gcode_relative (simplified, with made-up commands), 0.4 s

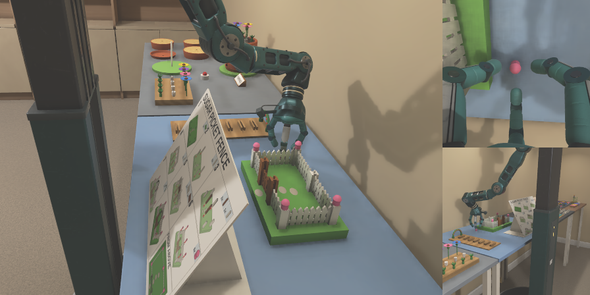R 453 49 43, 0 0 -100, 43 90 0, 47, tips 0 -32 152, 27 16 152, -28 16 152. Base. Camera 76 -784 559, 18 84 -51, 98 -18 5

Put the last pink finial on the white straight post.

G91 G1 X-0.7 Y-0.9 Z-5.8 A0.0 B0.0 C0.5 S41.1
M100 (thumb) 0.0 5.1 0.0
M100 (index) -3.8 -2.5 0.1
M100 (middle) 4.1 -3.1 0.1
